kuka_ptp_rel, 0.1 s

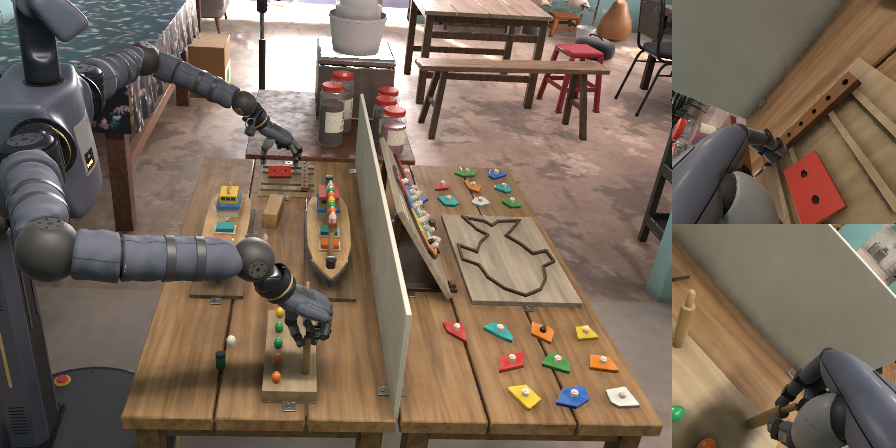R joints 95 75 -105 88 89 -44 4, 576 -456 110, 0 0 -100, 98 18 0, 1, tips 15 35 124, 16 59 125, 6 44 73, -10 40 65, -21 39 59. L joints 86 74 -105 93 55 -42 32, 568 488 49, 1 23 -97, -100 3 -1, 82, tips 15 2 124, 23 -95 126, 6 -95 125, -10 -40 66, -22 -39 60. Torso joints 653. Camera 467 -1463 914, 13 87 -48, 99 -11 6

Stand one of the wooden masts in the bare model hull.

R: PTP_REL {A1 0.03, A2 -0.01, A3 0.03, A4 0.00, A5 0.00, A6 -0.06, A7 0.01}
R: GRIP(0.0)
R: SET_thumb({thumb_x 0.1, thumb_y 1.4, thumb_z -0.5})
R: SET_index({index_x 0.0, index_y -1.1, index_z -0.5})
R: SET_middle({middle_x 0.0, middle_y 0.2, middle_z -1.4})
R: SET_ring({ring_x 0.0, ring_y 0.0, ring_z -1.3})
L: GRIP(82.0)
